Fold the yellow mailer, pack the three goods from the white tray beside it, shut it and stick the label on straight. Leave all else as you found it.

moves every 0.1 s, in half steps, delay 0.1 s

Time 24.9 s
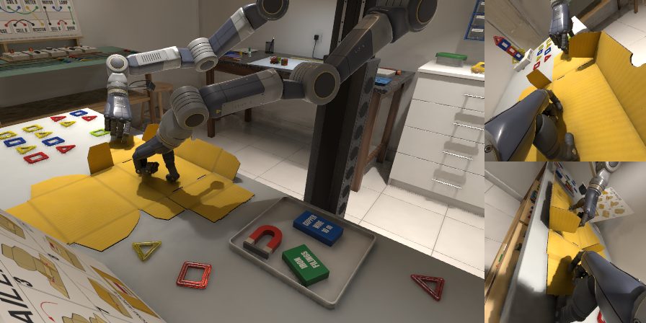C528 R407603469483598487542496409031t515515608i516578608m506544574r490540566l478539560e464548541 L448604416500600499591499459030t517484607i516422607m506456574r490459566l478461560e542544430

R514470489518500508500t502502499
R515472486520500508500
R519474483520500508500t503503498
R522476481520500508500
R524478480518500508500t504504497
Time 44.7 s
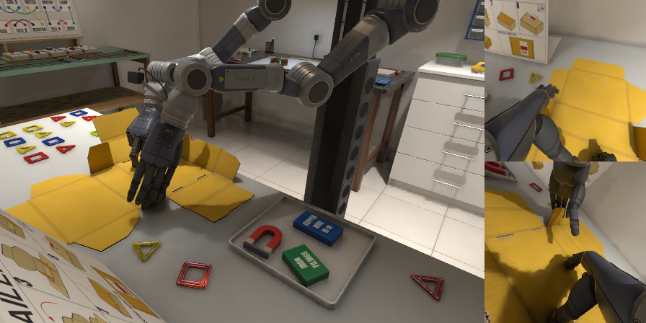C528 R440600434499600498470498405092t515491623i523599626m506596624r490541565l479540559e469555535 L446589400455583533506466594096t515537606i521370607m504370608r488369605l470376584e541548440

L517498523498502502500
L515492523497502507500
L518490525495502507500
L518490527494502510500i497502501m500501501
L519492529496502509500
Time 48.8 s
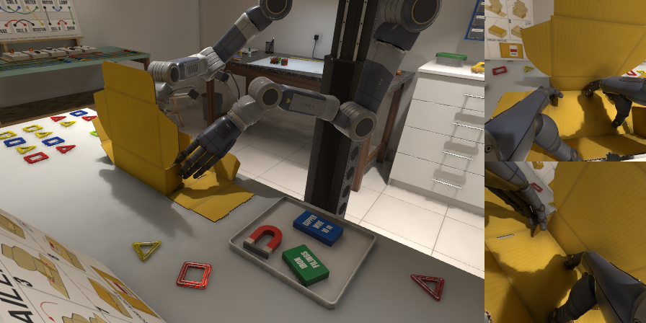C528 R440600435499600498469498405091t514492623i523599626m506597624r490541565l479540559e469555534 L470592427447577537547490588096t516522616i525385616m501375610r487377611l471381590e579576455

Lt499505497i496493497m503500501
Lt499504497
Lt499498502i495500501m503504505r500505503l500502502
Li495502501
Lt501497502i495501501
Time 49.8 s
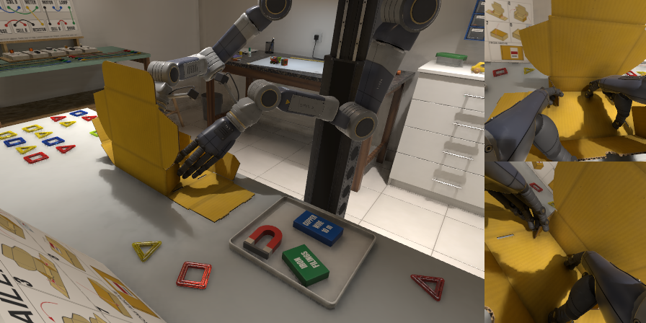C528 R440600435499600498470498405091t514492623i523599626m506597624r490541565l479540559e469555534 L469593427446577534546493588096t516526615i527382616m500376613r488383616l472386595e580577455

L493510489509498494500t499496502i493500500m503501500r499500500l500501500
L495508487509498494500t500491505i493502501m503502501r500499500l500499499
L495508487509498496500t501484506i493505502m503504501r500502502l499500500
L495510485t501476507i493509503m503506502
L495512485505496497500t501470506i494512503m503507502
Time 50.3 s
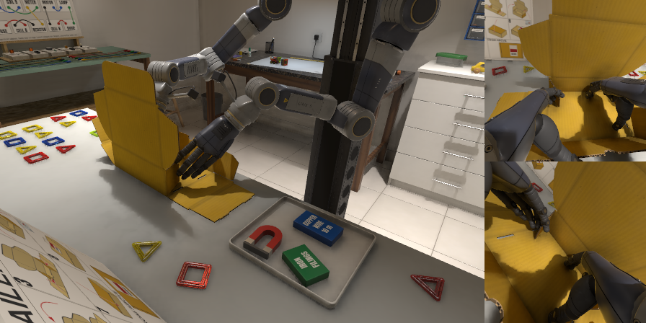C528 R440600435499600498470498405091t514492623i523599626m506597624r490541565l479540559e469555534 L469592426448577537545488588096t516519618i527386618m501379614r487381615l473388596e578576454

L495514487t500476505r500501500
Lt499484502i495506502m503504502r500502501l500499500
L497516495t499492501
Lt499490501i495510505m502510507r500506504l500504503
Lt498495502i495506504m502509506r500510505l500509506
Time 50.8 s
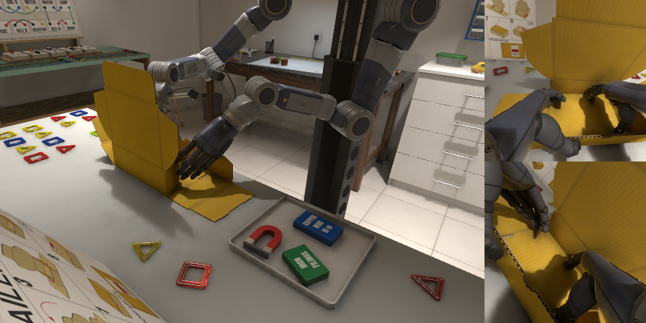C528 R440600435499600498470498405091t514492623i523599626m506597624r490541565l479540559e469555534 L468591424447576536544488589088t517495625i526397622m501385617r487384617l472388597e577576454

L497518497505500495500t498504501i495501502m503506505
L498522498t498507500i495498501r500507502
R502538508t501504501 L498526498t499509499i495497500m503501502
R502526508t501502501i500501500m500502501r500500501 Lt500503500i495502501m503506504r500506500l500504502
R502512508t501500501i500502500m500504501l500499501 Lt500501500r500506500l500505503
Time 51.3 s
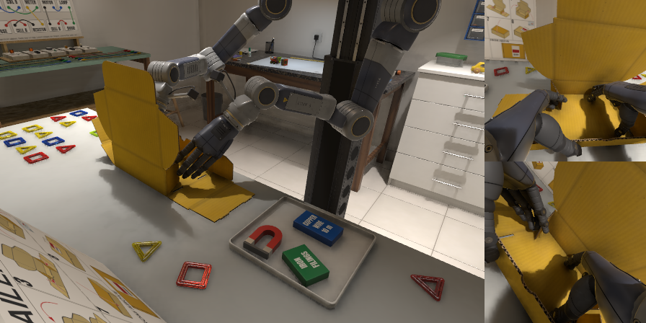C528 R440600435499600498470498405091t514492623i523599626m506597624r490541565l479540559e469555534 L468591424447576536544489589094t515502625i527397625m501390621r487395622l472397603e577576454

R501490506t501498500i500502500m501504501 L498524500t500499500i494502500
R501466504t501507500i500494500m501492501e490488508 Lt499500500m503502502
R500434500t500512500i500488500m500487500e480474504
R502416500t500513500m500488500e475470499 Lt500501500
R502406500t500511500i500490500m500488500e472464496
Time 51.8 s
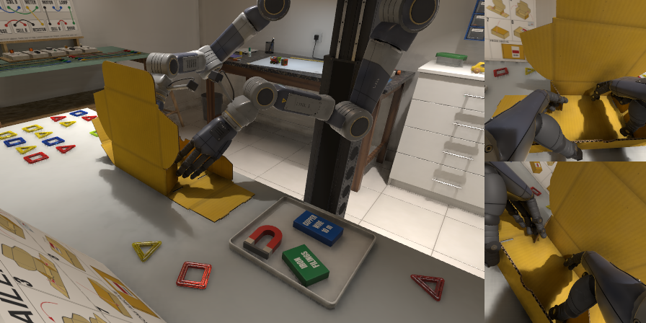C528 R440593436500600498470498405079t515500624i523595626m507593625r491541566l479539559e467553536 L467591423447577535543489589094t514506625i528400626m500394624r487401622l472402605e577576454

R498406502t500512500i500489500m500488500e470460494
R488416511500496502500t500513500i500489500m500488500
R477436526497488507500t500511500i500490500m500495500
R461466544496478511500t500502500i500495500m500495500
R446490559495472515500t500502500i500495500m500496500
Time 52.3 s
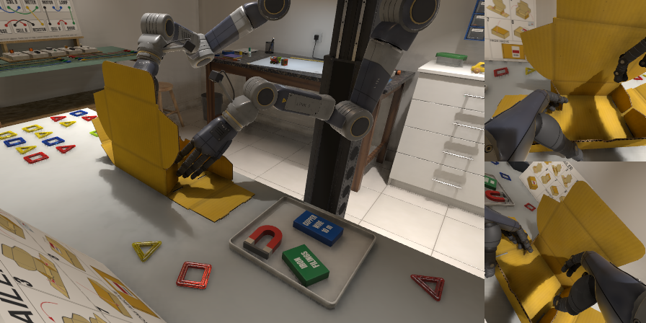C528 R437569439497600497474496404045t515518624i523578626m506577625r491541566l479539560e460544537 L467591423446577536543489589095t515507625i528400626m500394625r487401622l472402605e577575454

R437500567494470518500t501507499i500495499m500495499 Li493498500
R437502567494470518500t500499500i500498500m500499500e513502548
R437504567494470518500t500505499i500496499m500497499e512498542
R437504567494470520500t499498500i500501500m500501500e509498533
R437504567494468520500
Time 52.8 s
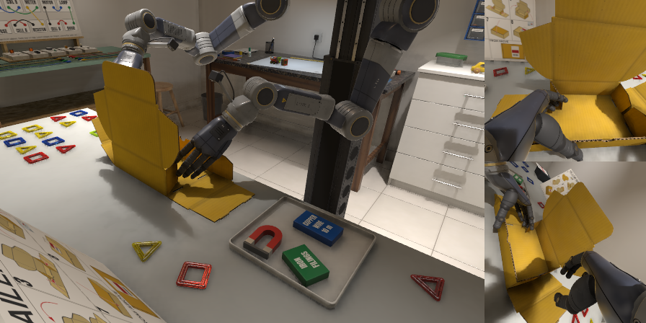C528 R420568456483598488503489401037t515521624i523573625m506572625r491541566l479539560e463544550 L467591424447577536544489589096t515507625i528398626m500392624r487401622l472402605e577575454

R440506563494470518500m500502501
R449516555495474515500
R460532542497480513500
R478558521499490506500
R495566505500496502500e511518495
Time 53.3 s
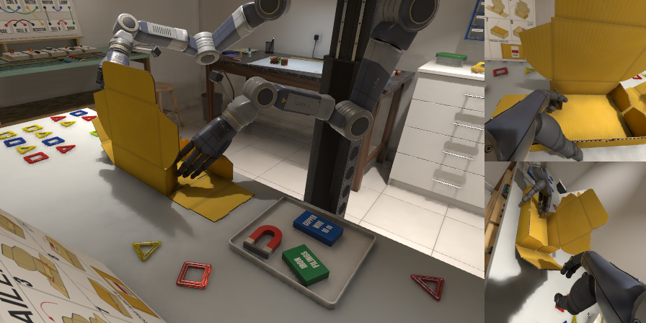C528 R404572472472593477530486406038t515521624i523573625m506574625r491541566l479539560e465545554 L467592424447577536544489589096t515507625i528398625m500392624r487401622l472402605e577576454

R502540500
hold
R502500500
hold
R505496495
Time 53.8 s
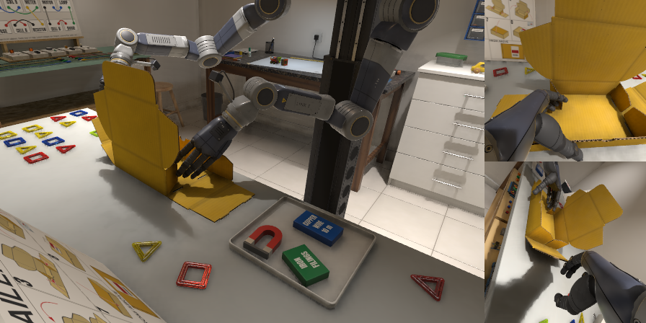C528 R404581473472593477531486406038t515521624i523573625m506574625r491541566l479539560e467547553 L467592424447577536544489589096t515507625i528398625m500392624r487401622l472402605e577576454

R520486481498498500500
R534478470498496498500
R540474466498496498500
R541476464496496499500
R541478464496494499500i501500500
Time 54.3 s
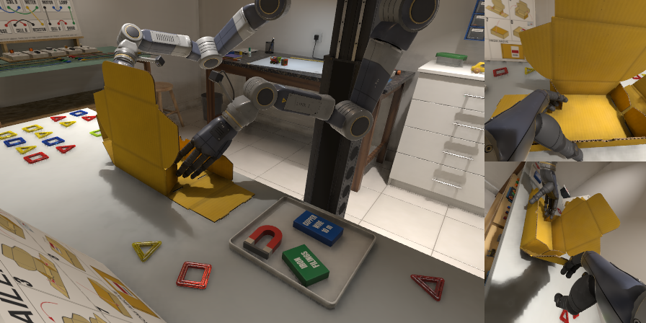C528 R411576467473593474534484407038t515521624i523573625m506574625r491541566l479539560e467548553 L467592424447577536544489589096t515507625i528398625m500392624r487401622l472402605e577576454

R541480464495492497500e499502496
R541484464495492497500e499502494
R541488462496492499500i500500501e500504492
R542496460498490500500
R542504460500488500500
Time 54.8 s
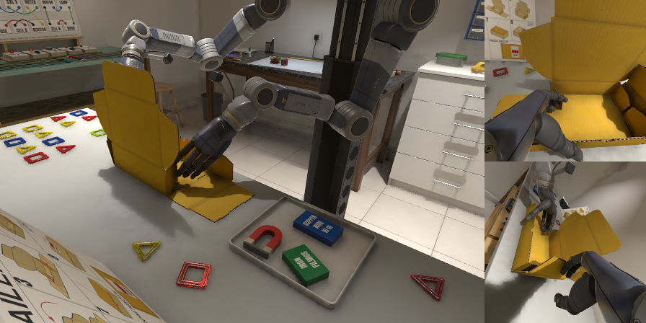C528 R422572457476592468540479411038t515520624i524572626m506574625r491541566l479539560e468549551 L467592424447577535544489589096t515507625i528398625m500392624r487401622l472402605e577576454

R543508462500484498500
R539516463500482500500i500502500
R529526467500476502500
R519534475502472502500i501504500
R507536484507470505500i501505500
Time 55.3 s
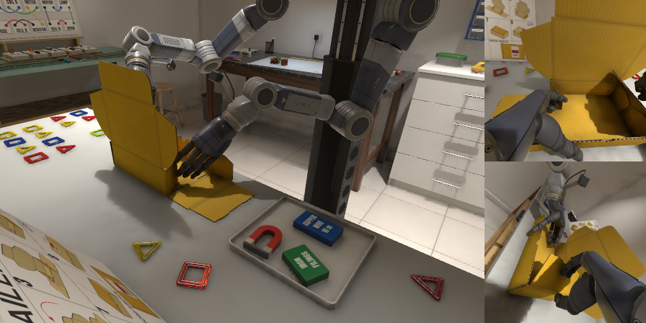C528 R432576447482592465556480419036t515520624i523569625m506574625r491541566l479539560e467551545 L467592424447577535544489589096t515507625i528398625m500392624r487401622l472402605e577576454

R498536492510468508500i502506500e475474471
R497534497512474510500
R500534498517480511500i501504501
R503536497522486514500
R504536499523494519500
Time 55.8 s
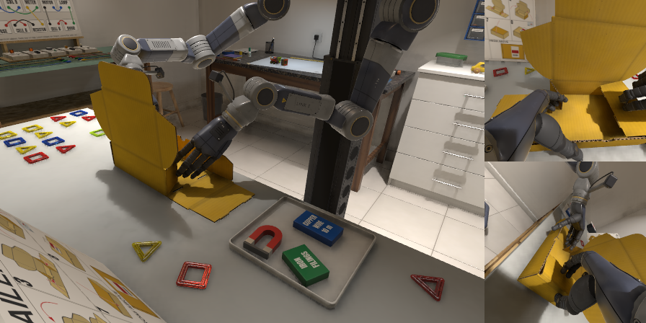C528 R432585445483594472575493434039t515520624i524576625m506574625r491541566l479539560e461545537 L467592424447577535544489589096t515507624i528398625m500392624r487401622l472402605e577576454

R504530499522502524500i500499500
R503526497522508524500i500498500
R502524498522510526500i500497500
R502520498520510524500t500504500i500499500
R500512498511506514500
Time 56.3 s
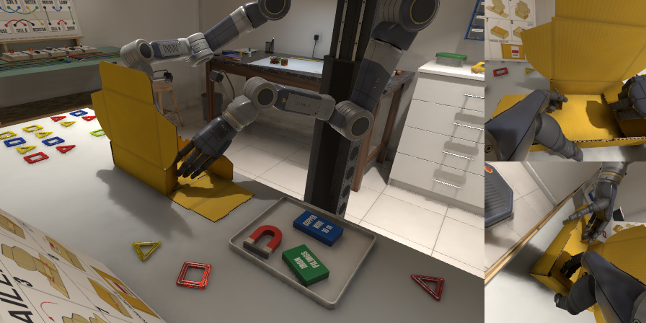C528 R432593446462592493570524433039t515520624i524575626m506574625r491541566l479539560e460543535 L467592424447577535544489589096t515507624i529398625m500392624r487401622l472402605e577576454

R498504500506502507500
R497502503503502505500t500503500
Rt500503501e497492503
R497504503503502503500
Rt500504500
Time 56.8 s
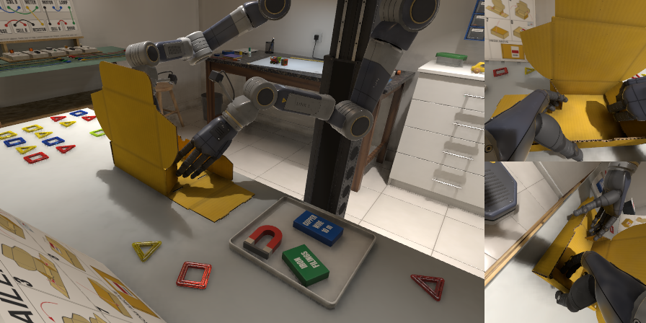C528 R431594446456590498566531432034t515526625i524575626m506574626r491541566l479539560e459542534 L467592424447577535544489589096t515507624i528398625m500392624r487401622l472402605e577575454

R498502500t500505500
R496504501t500505500
R497504503t500504500
R497504503t500505500
R497506503t500502499i499498499
